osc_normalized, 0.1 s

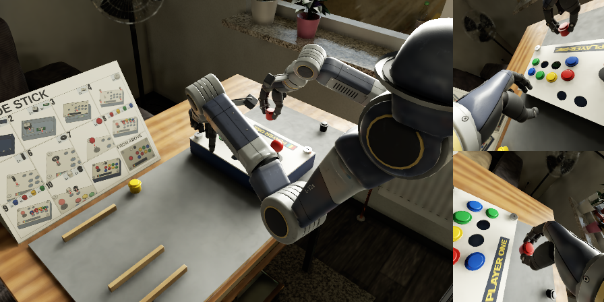R 521 -173 101, 0 0 -100, 96 -29 0, 23, tips 15 29 124, 24 67 125, 6 67 125, -10 43 56, -22 42 51. L 541 59 109, 0 -1 -100, -74 67 0, 44, tips 15 -17 125, 24 -76 125, 6 -77 125, -10 -41 65, -22 -41 58. Base. Camera -35 630 715, 53 -58 -62, -73 -68 2

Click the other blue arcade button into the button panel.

[0.006, 0.132, 0.023, 0.000, 0.000, 0.000, 0.83, 0.000, 0.000, 0.000, 0.000, 0.000, 0.000, 0.000, 0.000, 0.000, 0.000, 0.000, 0.000, 0.000, 0.000, 0.000, 0.057, 0.138, -0.006, 0.004, 0.003, -0.014, 0.07, 0.000, 0.000, 0.000, 0.000, 0.000, 0.000, 0.000, 0.000, 0.000, 0.000, 0.000, 0.000, 0.002, 0.010, 0.005, 0.000, 0.000, 0.000]
